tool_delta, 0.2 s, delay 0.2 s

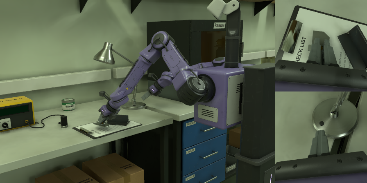R 31 436 1872, -70 64 31, 41 0 91, 0. L -200 464 1489, -50 70 52, 72 0 69, 10. Camera 518, 0 21 98, 100 2 0

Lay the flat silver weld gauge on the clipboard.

R500500500 L496503503499500500490
